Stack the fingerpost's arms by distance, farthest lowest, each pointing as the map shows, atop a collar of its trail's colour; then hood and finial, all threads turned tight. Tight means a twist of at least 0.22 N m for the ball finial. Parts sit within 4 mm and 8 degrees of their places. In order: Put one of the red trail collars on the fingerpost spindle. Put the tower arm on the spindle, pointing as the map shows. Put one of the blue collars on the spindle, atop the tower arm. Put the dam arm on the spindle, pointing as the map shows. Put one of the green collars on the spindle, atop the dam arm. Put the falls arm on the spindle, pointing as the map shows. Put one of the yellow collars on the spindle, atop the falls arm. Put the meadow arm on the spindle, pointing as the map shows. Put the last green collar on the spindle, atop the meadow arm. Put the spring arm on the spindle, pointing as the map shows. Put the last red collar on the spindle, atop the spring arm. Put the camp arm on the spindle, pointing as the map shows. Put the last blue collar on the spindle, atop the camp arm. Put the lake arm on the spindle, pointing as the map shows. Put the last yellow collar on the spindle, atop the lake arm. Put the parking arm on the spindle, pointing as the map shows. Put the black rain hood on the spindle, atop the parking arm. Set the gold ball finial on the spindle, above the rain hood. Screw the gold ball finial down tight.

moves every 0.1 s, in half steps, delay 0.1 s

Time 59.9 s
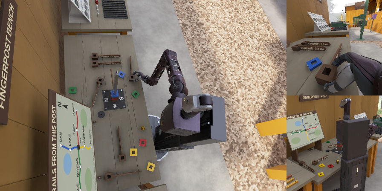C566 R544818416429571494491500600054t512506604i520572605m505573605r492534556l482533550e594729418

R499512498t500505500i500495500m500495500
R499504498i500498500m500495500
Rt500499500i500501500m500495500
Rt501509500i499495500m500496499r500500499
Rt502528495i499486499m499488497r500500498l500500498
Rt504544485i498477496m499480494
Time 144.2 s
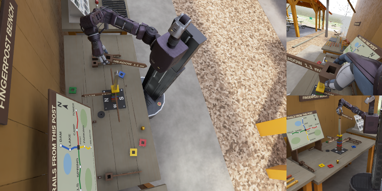C566 R489698378552586497504494400043t513512605i520568605m505568605r492536547l482535543e479699459

R549472437510480484500e504444429
R542486448507484489500e505466442
R534500459505490493500
R524506475
R516508485
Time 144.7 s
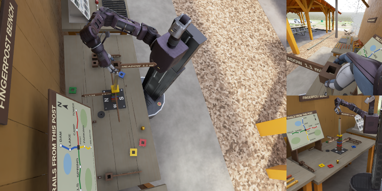C566 R500693365560579512519500402043t513512605i520568605m505568605r492536547l482535543e480686443

R509504492
hold
hold
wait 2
R504498502
R505498503
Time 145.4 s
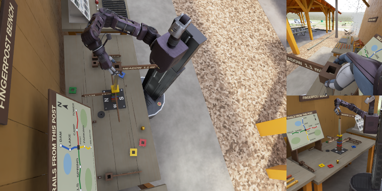C566 R501694363560579511519500402043t513512605i520568605m505568605r492536547l482535543e480687441

Rt504547479m500476492
hold
hold
R506510501500498500500
R506524501
